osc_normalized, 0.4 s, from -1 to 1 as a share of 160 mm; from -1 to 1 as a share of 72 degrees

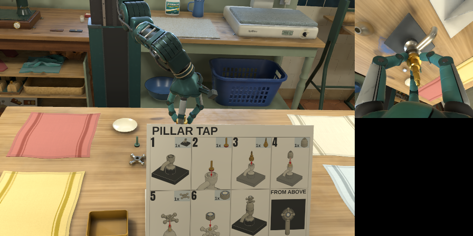R 578 178 151, 9 -5 -99, 19 -98 7, 29, tips 0 -23 152, 19 11 152, -19 11 152. Base. Camera 1394 -32 716, -81 19 -55, 19 98 7

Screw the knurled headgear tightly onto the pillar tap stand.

[0.000, 0.003, -0.001, 0.000, -0.001, -0.636, 0.82, 0.000, 0.023, -0.013, -0.032, -0.016, -0.017, 0.027, -0.017, -0.016, 0.000, 0.000, 0.000]
